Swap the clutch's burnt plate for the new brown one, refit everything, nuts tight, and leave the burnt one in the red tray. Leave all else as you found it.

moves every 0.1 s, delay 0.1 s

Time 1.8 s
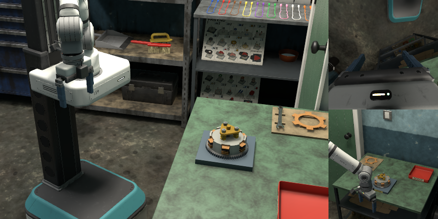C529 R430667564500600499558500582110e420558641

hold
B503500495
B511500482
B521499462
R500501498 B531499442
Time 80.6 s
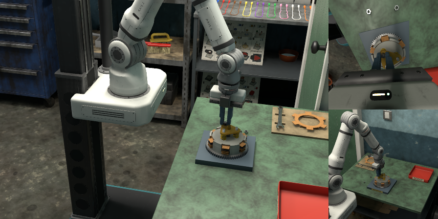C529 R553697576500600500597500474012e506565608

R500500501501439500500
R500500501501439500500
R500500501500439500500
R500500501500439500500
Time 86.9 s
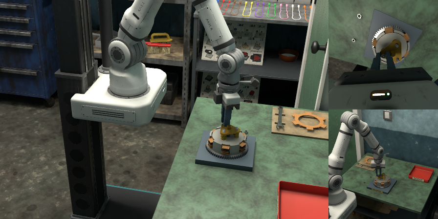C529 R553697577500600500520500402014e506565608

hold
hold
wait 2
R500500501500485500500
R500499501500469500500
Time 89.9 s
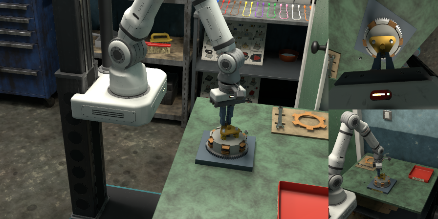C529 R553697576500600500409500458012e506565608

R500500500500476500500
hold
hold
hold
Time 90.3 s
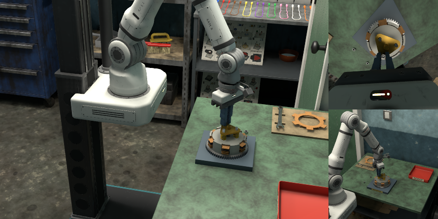C529 R553697576500600500425500434012e506565608

R500500500500500500510
R500500500500500500504
hold
hold
R500497500500507500500
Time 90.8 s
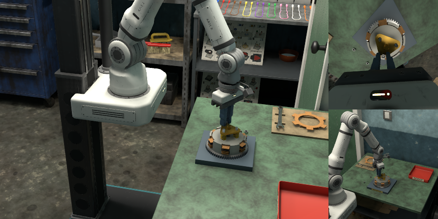C529 R553697576500600500425500434016e506565608

R500492500500519500500
R500491500500534500500
R499494500500547500500
R500498500500555500500
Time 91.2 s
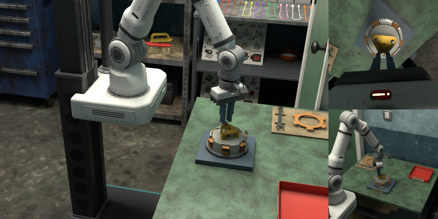C529 R553694576500600500407500462016e505564609

R500500500500558500500
R500500501499559500500
R499500500499559501500
R500500500500559500500
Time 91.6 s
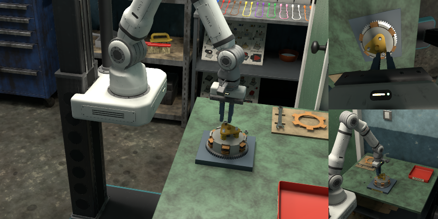C529 R553694577500600500409500542016e504564609

R500500500500559500500
R500500500500559500500
R500500500500559500500
R500500500500560500500
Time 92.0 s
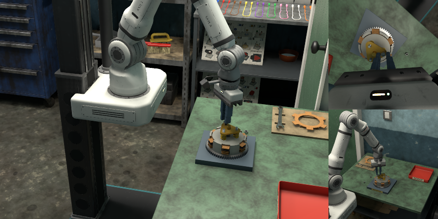C529 R553694577500600500470500595016e505564609

R500500500500560500500
R500500500500559500500
R500500500500559500500
R500500500500559501500
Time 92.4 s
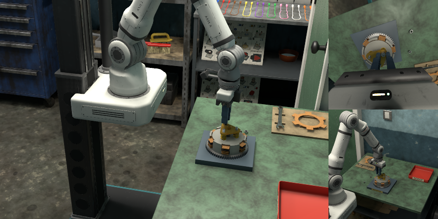C529 R553694576500600500551500586016e504564609

R500500501500559501500
R500500500500559500500
R499500500500559500500
R500500500499559500500
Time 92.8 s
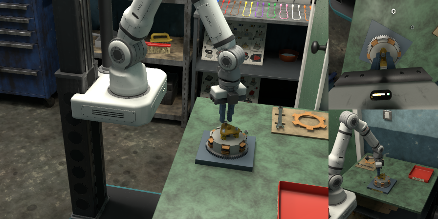C529 R553694576500600500598500520016e505564609

R500500500499559500500
R500500500500559500500
R500499500500559500500
R500500500500558500500
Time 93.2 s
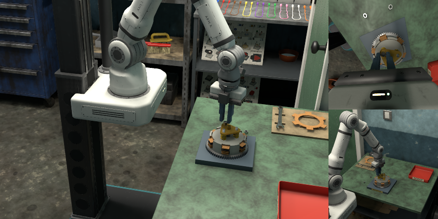C529 R553694576500600500581500441016e505564609

R500500501500557500500
R499503500500545500500
R500506500500526500500
R500508500499510500500
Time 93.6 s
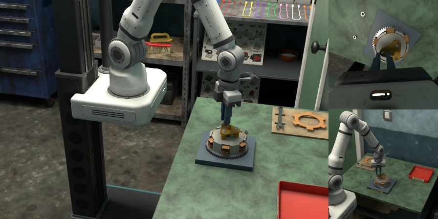C529 R553695577500600500524500403016e505564609

hold
R500501500500500500500
R500499500
hold
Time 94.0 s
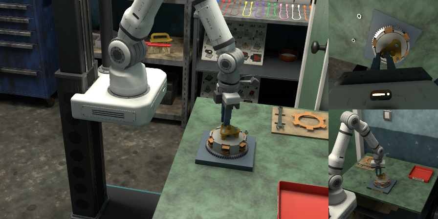C529 R553697577500600500519500402016e506565608

R500500500500500500484
hold
hold
hold
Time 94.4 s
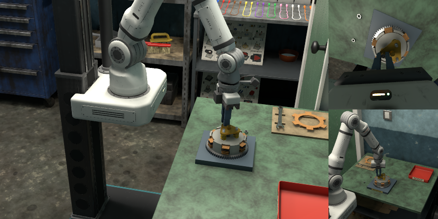C529 R553697576500600500519500402012e506565608

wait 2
R500500501500487500500
R500500501500472500500
R500500501500458500500
R500500501500449500500
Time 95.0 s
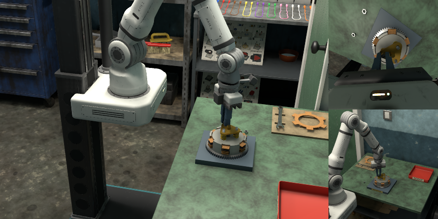C529 R553697576500600500543500410012e506565608

R500500501501443500500
R500500501501442500500
R500500501501442500500
R500500500500443500500
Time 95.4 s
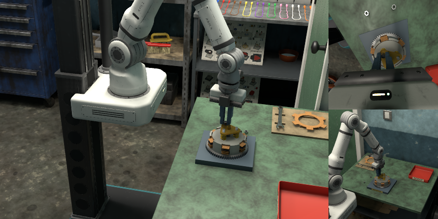C529 R553697576500600500594500466012e506565608

R500500500500443500500
R500500500501443500500
R500500500501443500500
R500500500500443500500
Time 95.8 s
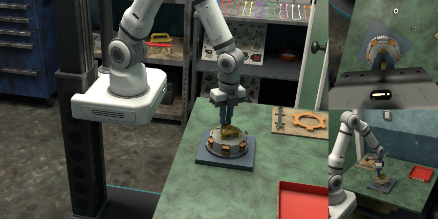C529 R553697576500600500590500545012e506565608

R500500500500443500500
R500500500500443500500
R500499500500443500500
R500499500500442500500
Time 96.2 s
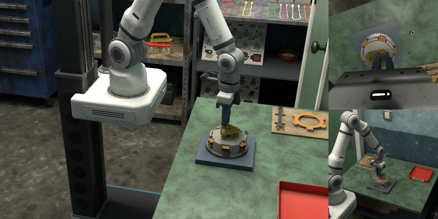C529 R553697576500600500530500595012e506565608

R500499500500442500500
R500499500501443500500
R500499500501443500500
R500499500500443500500
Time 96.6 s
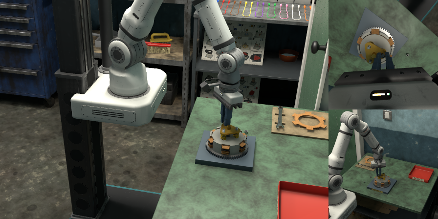C529 R553697576500600500452500587012e506565608

R500498500500443500500
R500498500500445500500
R500497500500454500500
R500497500500466500500
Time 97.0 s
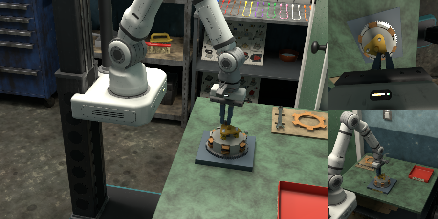C529 R553696576500600500404500528012e506565608

R500497500501481500500
hold
hold
hold
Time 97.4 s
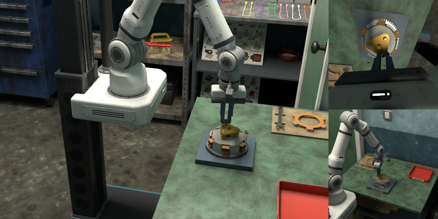C529 R553695576500600500400500505012e505564608

R500493501500505500500
R502486506499513500500
R510486522499528500500
R519493540500543500500
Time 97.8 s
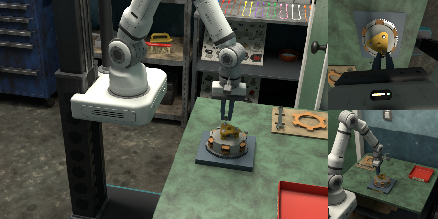C529 R554692578500600500401500517012e504563610

R525501550500552500500
R525506551500556500500
R519521541500559500500
R513538528500560499500
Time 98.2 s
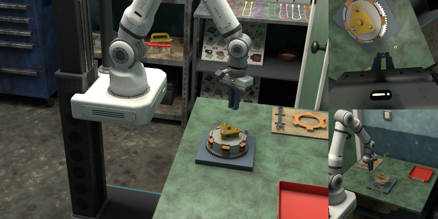C529 R563693598500600499438501579012e507563618

R506553514501558499500
R502558505500555500500
R499548500500543500500
R499533500500528500500
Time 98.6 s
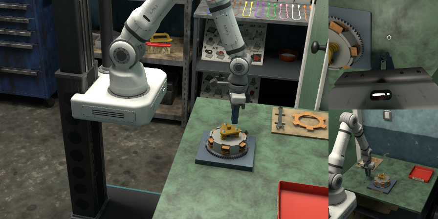C529 R566714603499600500513500599012e523572617

R499519500500514499500
R500511500
R500506500
hold
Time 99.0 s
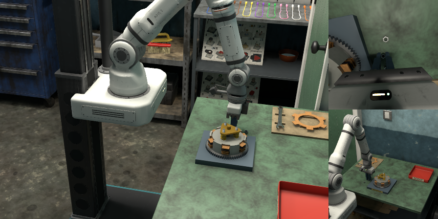C529 R566721603500600500531500595012e530578614

hold
R499501500500500500510
R499501500500500500508
hold
R500500500
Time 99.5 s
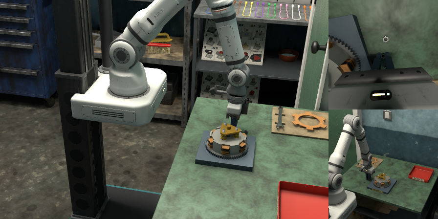C529 R566721603501600500531500595015e530578614

hold
hold
hold
hold
hold
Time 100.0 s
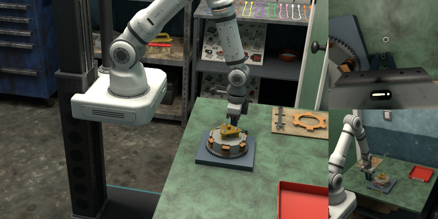C529 R566722603500600500531500595020e530578614

R500491500500500500540
R500479500500499500540
R500461500500499500540
R499448498500498500540
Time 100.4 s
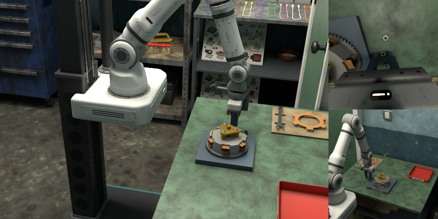C529 R566716603500600500530500595034e527576615

R497443491500498500540
R494447481500498501540
R489464464500498501540
R485482450500497500540
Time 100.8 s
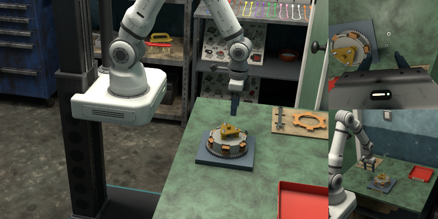C529 R564694598500600500527500596070e511565618

R482495443500497500535
R482499444
R485500456
R490500470500499500500
